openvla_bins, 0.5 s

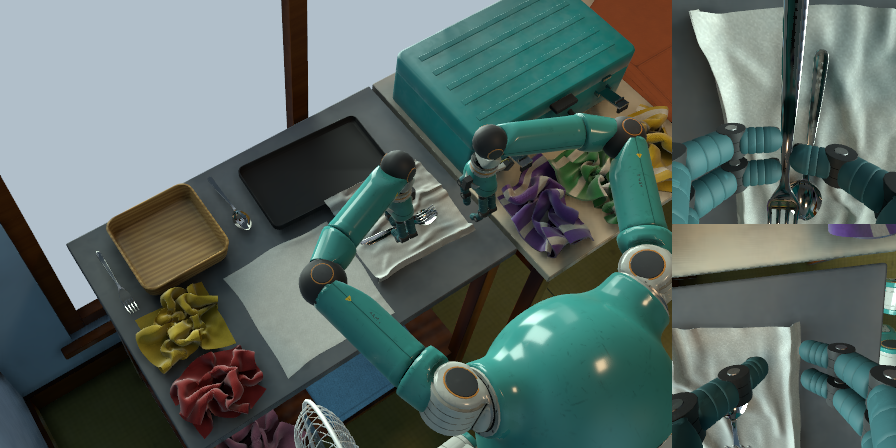R 313 -40 1911, -2 55 84, 52 72 -46, 22, tips 0 -20 146, 12 19 146, -12 20 147. L 139 13 1905, 5 55 83, -46 -73 51, 3, tips 0 12 128, 12 -9 130, -12 -8 130. Base. Camera 2466, 2 -52 -85

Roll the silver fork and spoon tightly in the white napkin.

129 136 131 128 128 128 43 128 128 128 128 128 128 128 128 128 135 118 152 128 131 132 1 128 128 128 128 128 128 128 128 128 128 128 128
